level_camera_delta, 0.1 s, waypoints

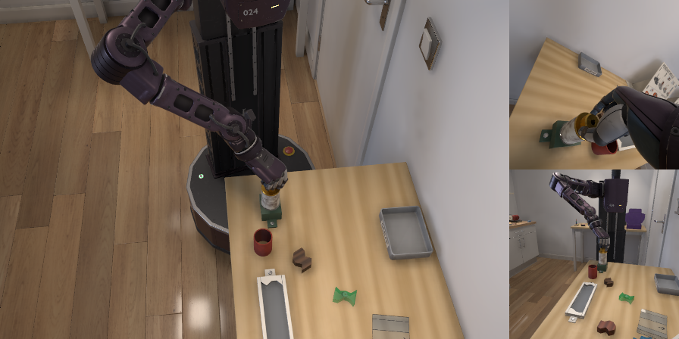R 28 1023 691, -1 100 0, 89 1 -45, 13, tips 18 21 104, 14 58 105, 6 36 55, -8 34 50, -18 33 45. Base. Camera 1146, -1 81 58, 100 1 0

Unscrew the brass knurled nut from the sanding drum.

R500500498500599500504t499497500i500502500m500500500r500500500l500500500 B500500500
